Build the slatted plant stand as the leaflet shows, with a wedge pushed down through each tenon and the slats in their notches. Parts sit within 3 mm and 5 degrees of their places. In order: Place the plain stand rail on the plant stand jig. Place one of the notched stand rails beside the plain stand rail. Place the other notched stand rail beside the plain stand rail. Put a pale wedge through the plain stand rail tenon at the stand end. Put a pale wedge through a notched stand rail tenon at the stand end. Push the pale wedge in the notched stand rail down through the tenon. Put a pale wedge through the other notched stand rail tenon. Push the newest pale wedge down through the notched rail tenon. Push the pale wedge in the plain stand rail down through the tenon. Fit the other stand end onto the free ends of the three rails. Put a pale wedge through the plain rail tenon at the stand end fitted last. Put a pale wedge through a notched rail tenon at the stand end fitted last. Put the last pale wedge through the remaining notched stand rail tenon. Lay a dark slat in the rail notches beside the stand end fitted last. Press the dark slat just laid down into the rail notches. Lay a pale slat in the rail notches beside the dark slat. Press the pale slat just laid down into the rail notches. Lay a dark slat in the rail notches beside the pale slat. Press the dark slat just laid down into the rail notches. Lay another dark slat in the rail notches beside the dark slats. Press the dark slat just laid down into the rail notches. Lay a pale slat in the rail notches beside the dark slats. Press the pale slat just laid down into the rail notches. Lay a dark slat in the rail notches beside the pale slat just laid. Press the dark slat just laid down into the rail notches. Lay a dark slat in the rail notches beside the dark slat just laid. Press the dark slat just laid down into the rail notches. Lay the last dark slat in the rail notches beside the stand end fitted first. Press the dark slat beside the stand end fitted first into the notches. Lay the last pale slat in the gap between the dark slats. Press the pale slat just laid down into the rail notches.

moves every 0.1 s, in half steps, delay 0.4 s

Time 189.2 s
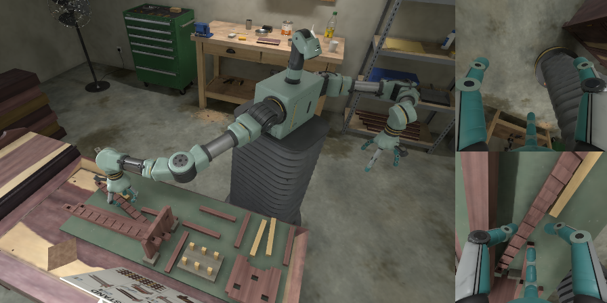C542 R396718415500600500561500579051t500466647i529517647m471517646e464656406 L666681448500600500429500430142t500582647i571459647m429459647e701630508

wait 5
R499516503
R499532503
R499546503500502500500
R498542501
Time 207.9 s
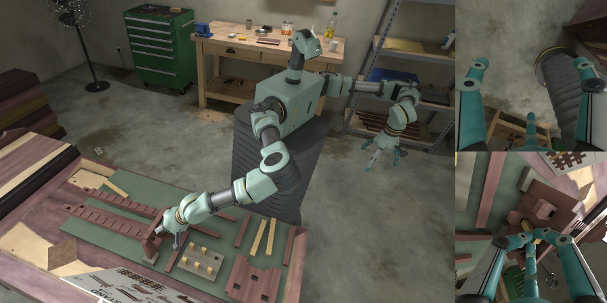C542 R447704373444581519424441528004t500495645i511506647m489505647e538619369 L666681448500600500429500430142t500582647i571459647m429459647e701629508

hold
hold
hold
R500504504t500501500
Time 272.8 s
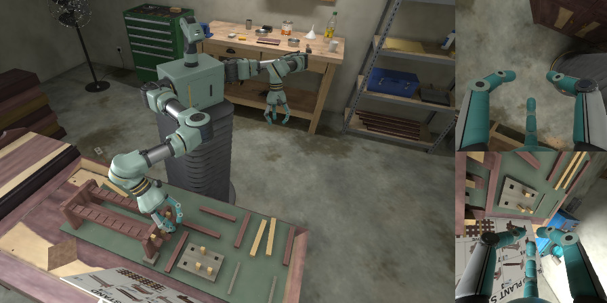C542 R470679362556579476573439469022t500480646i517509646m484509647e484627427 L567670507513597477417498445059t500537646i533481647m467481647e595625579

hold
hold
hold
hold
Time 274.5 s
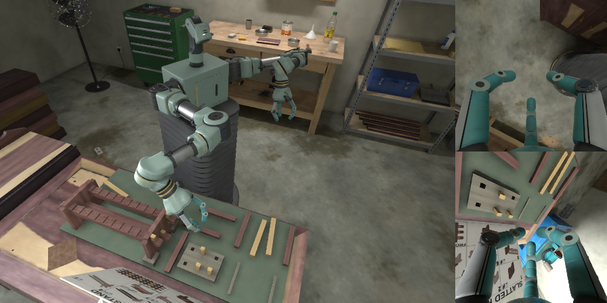C542 R481676363557579478574439472022t500480646i517509646m484509647e493624428 L572670512514597478419498441059t500537646i533481647m467481647e597625585

R503622501
R501644502500498500500
R502646504
R500628504
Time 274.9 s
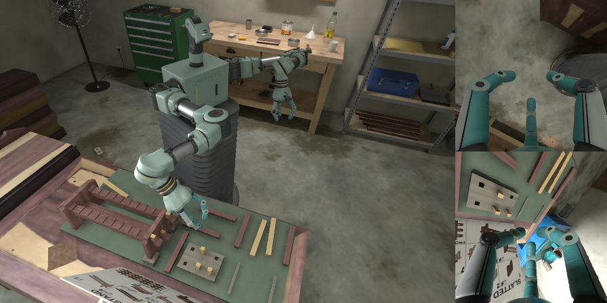C542 R482678363557579478574439473022t500480646i517509646m484509647e494628428 L572670512514597478419498441059t500537646i533481647m467481647e597625585

R500600504
R499568503
R499544503
hold
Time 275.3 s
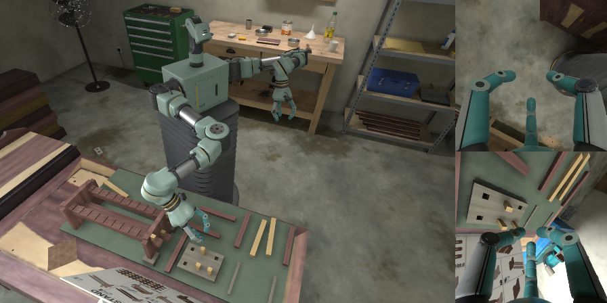C542 R482701363558579479574439473022t500480646i517509646m484509647e493645428 L572670511514597478419498441059t500537646i533481647m467481647e597625585

R498508501
hold
hold
hold
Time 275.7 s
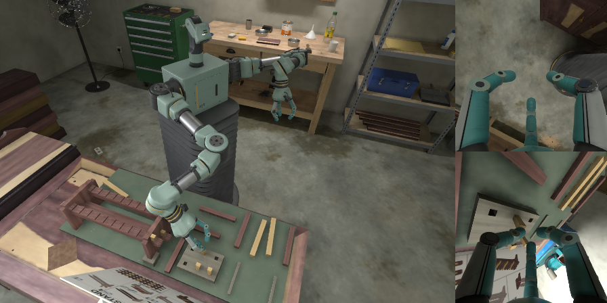C542 R483713363558579479574439473022t500480646i517509646m484509647e492653429 L572670512514597478419498441059t500537646i533481647m467481647e597625585

hold
hold
R498496501
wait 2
R494510501498502490500
R487522501497502484500
R483536501498502479500
R485538500497502484500
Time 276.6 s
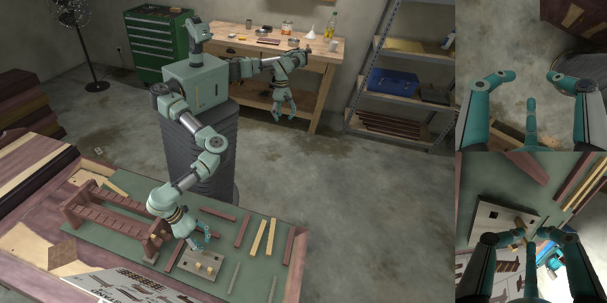C542 R483714363558579479574439473022t500480646i517509646m484509647e492653429 L572670512514597478419498441059t500537646i533481647m467481647e597625585

R491534499
R496526502
hold
R499504503
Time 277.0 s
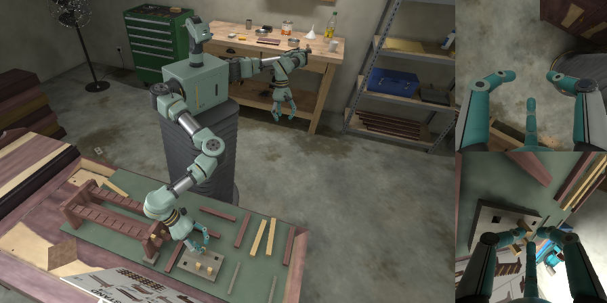C542 R481718363564573477568432473022t500480646i517509646m484509647e489655426 L572670512514597478419498441059t500537646i533481647m467481647e597625585

hold
Rt500504500i497498500m504498500
Ri496498500m505497500
Rt500504500i496498500m505497500
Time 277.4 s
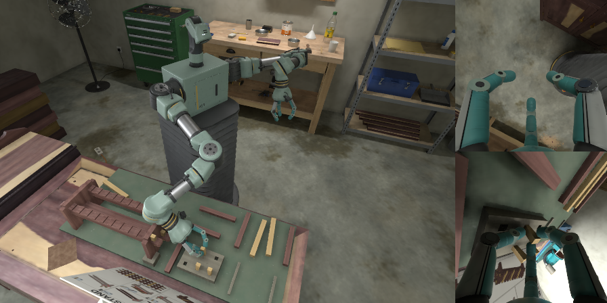C542 R481722363565572477567431473022t500480646i517509646m484509647e488658426 L572670512514597478419498441059t500537646i533481647m467481647e597625585

Rt500504500i496498500m505497500
Rt500504500i499500500m501500499
Rt500504500m501500499
Rt500504500
Rt500504500
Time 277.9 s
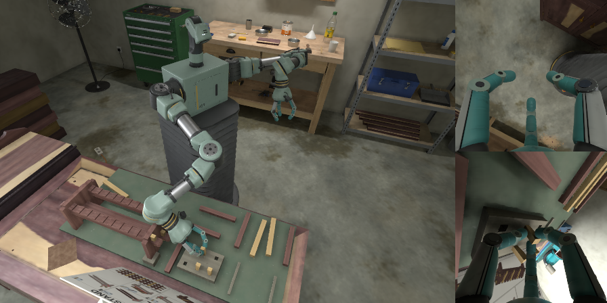C542 R481722363565572477567431473014t500485646i514508647m488507647e488658426 L572670512514597478419498441059t500537646i533481647m467481647e597625585

Rt500505500
Rt500502499i495497498m505497498
Rt500503497i490495495m509495495
Rt500505496i487493493m513493493
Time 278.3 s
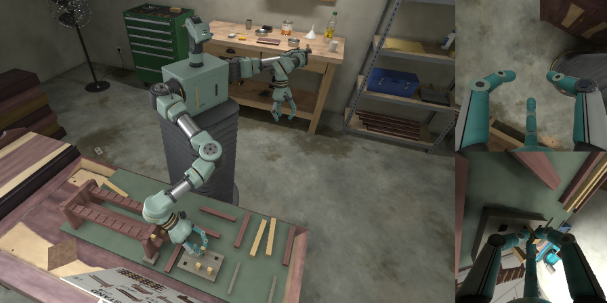C542 R481722363565572477567431473011t500490647i514508647m488507647e488658426 L572670512514597478419498441059t500537646i533481647m467481647e597625585

Rm512495494
Ri488496494m512496494
hold
Rm512497494
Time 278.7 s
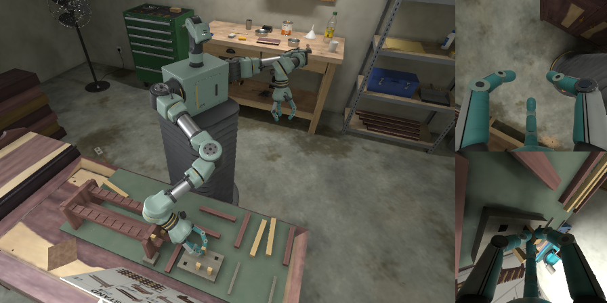C542 R481722363565572477567431473006t500493645i512506646m489505646e488658426 L572670512514597478419498441059t500537646i533481647m467481647e597625585

hold
hold
R498480501i488497494
R498464501
R496450502
